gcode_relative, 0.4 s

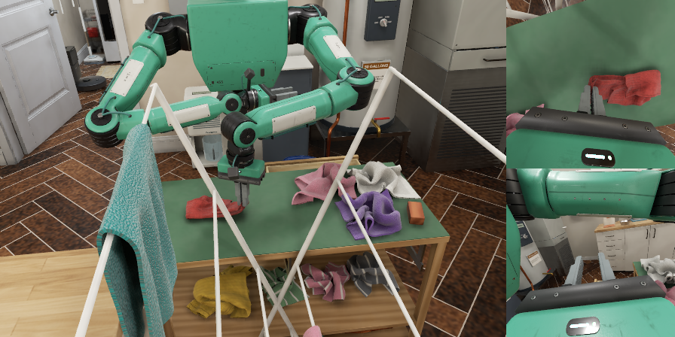R 278 148 1049, -21 98 0, 98 21 -1, 30. L 633 -44 899, -1 -1 -100, -42 -91 1, 3. Base. Camera 1498 -81 1531, -85 7 -53, 10 99 -4

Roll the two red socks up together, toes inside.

T1 G91 G1 X0.1 Y-0.1 Z0.0
T2 G91 G1 X0.6 Y0.5 Z1.5 A0.1 B-0.2 C0.0 S2.9
